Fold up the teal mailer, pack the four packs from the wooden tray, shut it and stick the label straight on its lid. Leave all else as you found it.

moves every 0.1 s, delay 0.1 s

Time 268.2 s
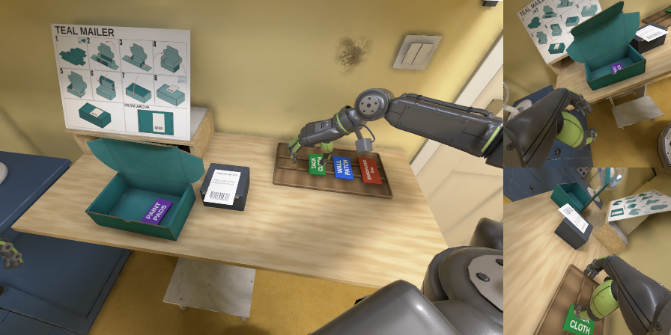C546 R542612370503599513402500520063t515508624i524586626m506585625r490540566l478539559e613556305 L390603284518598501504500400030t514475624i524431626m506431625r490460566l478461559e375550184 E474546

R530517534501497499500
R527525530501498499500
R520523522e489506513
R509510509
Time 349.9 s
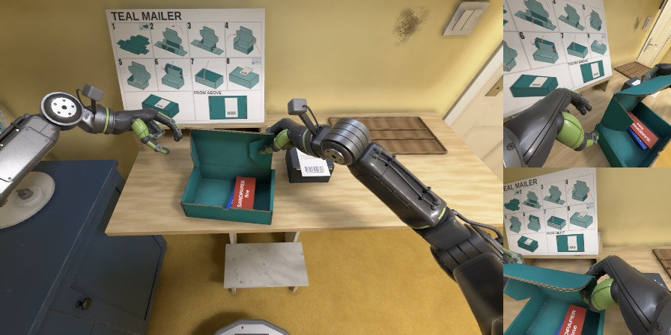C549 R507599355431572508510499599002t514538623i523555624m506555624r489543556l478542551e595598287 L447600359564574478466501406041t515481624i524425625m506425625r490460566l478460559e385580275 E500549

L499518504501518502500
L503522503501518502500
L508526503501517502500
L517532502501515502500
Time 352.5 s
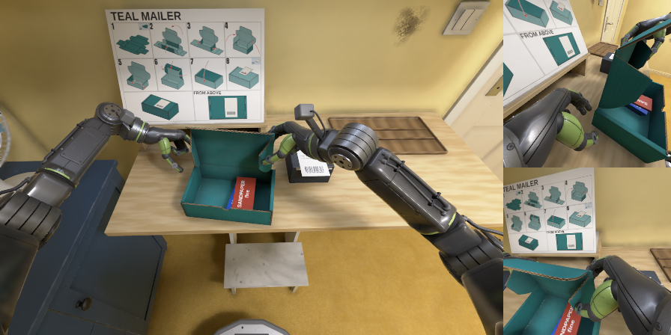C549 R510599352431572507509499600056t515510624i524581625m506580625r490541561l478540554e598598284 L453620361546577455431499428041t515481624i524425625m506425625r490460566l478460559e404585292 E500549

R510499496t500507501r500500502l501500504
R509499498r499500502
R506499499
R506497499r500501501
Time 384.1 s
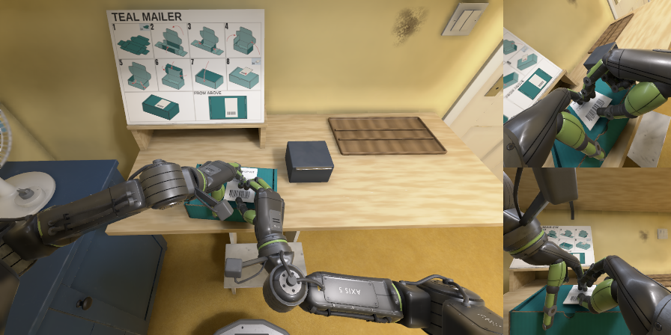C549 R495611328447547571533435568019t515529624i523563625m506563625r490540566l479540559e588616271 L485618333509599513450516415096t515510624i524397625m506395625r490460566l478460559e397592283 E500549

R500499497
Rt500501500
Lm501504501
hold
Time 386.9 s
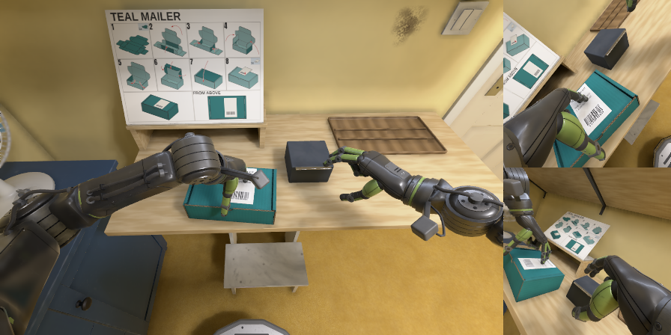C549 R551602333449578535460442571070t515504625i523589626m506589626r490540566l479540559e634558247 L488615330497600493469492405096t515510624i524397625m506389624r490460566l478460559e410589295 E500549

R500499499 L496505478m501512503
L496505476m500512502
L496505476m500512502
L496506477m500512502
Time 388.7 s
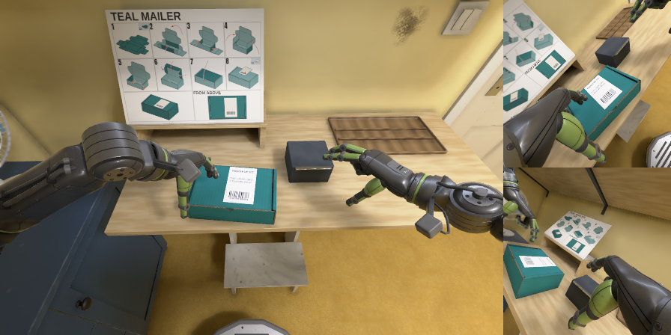C549 R551601333450579535458443570096t515488623i524606624m506606626r490540566l479540559e634556247 L468602324511599492464496407096t515513623i524394624m506394625r490460566l478460559e388582279 E500549

L457490519501502491500
L457491518501502490500
L457492518501502490500
L456493518502502491500
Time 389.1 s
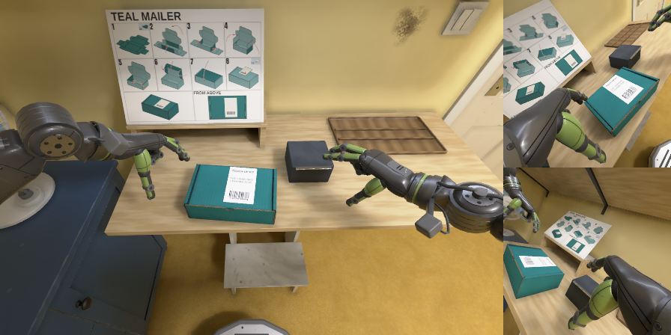C549 R551601333450579535458443571096t515488623i524606624m506606626r490540566l479540559e635556247 L450597333525597492461503408096t515513623i524394624m506394625r490460566l478460559e376575263 E500549

L466495514502502493500
L484497506
hold
hold
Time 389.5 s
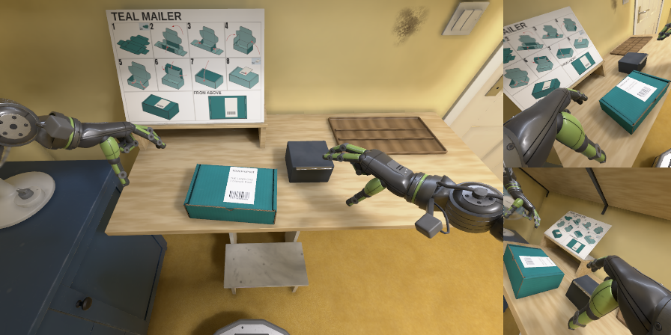C549 R551601333450579535458443571096t515488623i524606624m506606626r490540566l479540559e635556247 L437595339535594494459509409096t515513623i524394624m506394625r490460566l478460559e373571256 E500549

hold
hold
R499498498
L500499498
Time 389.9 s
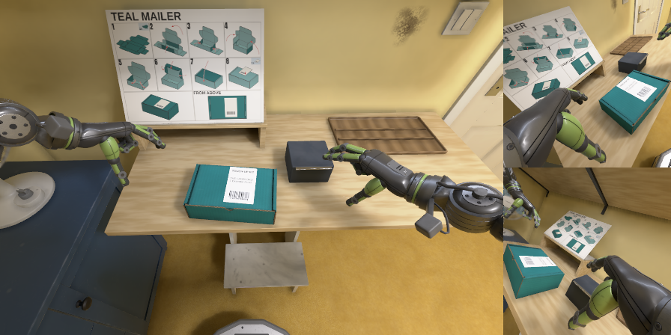C549 R551601333450579535458443571096t515488623i524606624m506606626r490540566l479540559e635556247 L437595339534594494459509409096t515513623i524394624m506394625r490460566l478460559e373571256 E500549

hold
hold
hold
hold
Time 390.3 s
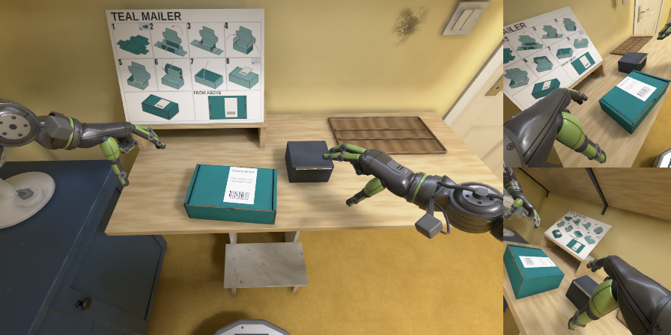C549 R551601333450579535458443570096t515488623i524606624m506606626r490540566l479540559e635556247 L437595338534594494459509409096t515513623i524394624m506394625r490460566l478460559e373571256 E500549

hold
hold
hold
hold
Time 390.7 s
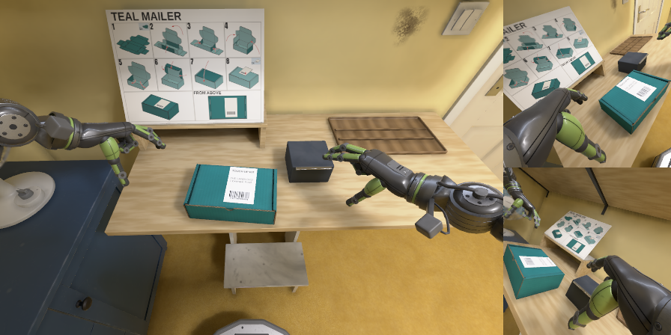C549 R551601333450579535458443570096t515488623i524606624m506606626r490540566l479540559e635556247 L437595338534594494459509409096t515513623i524394624m506394625r490460566l478460559e373571256 E500549

hold
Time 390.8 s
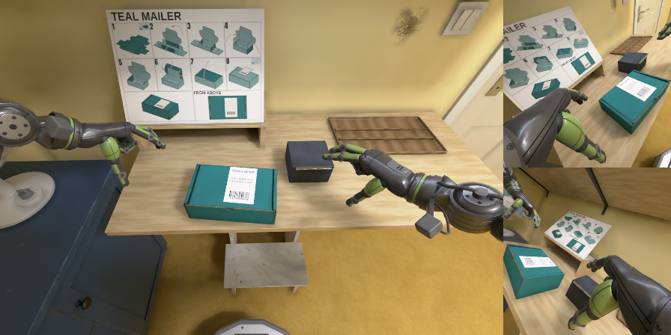C549 R551601333450579535458443571096t515488623i524606624m506606626r490540566l479540559e635556247 L437595338534594494459509409096t515513623i524394624m506394625r490460566l478460559e373571256 E500549

hold
hold
hold
hold
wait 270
done
